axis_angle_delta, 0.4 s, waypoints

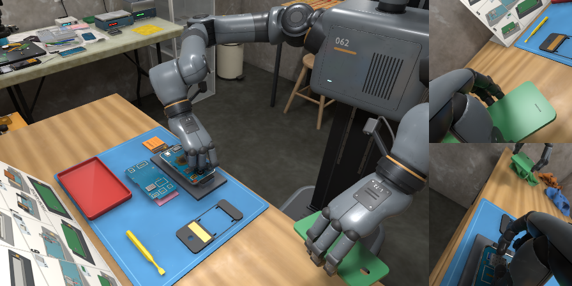R 534 -185 844, 0 3 -100, 27 96 3, 4, tips 17 31 108, 25 59 109, 6 44 65, -13 41 58. L 570 164 911, -1 1 -100, -94 34 1, 67, tips 17 -6 124, 28 -90 125, 6 -90 125, -16 -90 121. Camera 933 226 1355, -58 -54 -61, -67 74 -1

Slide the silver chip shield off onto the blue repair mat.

right position: 0.6 9.7 0.3; rotation: -0.89 0.07 -0.45 0.2; gripper: 0.0; thumb: 0.1 0.5 -0.2; index: 0.0 -0.4 -0.2; middle: 0.0 0.1 -0.2; ring: 0.0 0.1 -0.1
left position: 0.0 0.0 0.0; gripper: 5.1; thumb: 0.0 -1.3 0.0; index: 0.1 0.7 0.0; middle: 0.0 0.5 0.0; ring: -0.2 0.1 0.1
